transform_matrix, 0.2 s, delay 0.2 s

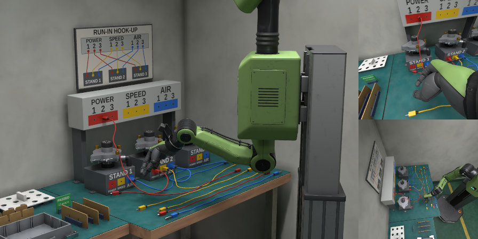R 468 -263 125, 49 35 -80, 45 -89 -11, 4, tips 14 33 124, 17 60 126, 7 43 75, -10 40 66. Base. Camera 72 1637 733, 14 -97 -21, -99 -14 -1
matrix: 0.743 0.452 0.493 0.468 0.305 -0.885 0.352 -0.263 0.595 -0.111 -0.796 0.125; gripper: 0.004; thumb: 0.014 0.033 0.124; index: 0.017 0.060 0.126; middle: 0.007 0.043 0.075; ring: -0.010 0.040 0.066
base: 0.000 0.000 0.000

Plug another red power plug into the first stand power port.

matrix: 0.628 0.703 0.332 0.485 0.676 -0.705 0.213 -0.277 0.384 0.090 -0.919 0.109; gripper: 0.003; thumb: 0.015 0.034 0.124; index: 0.016 0.060 0.126
base: 0.000 0.000 0.001
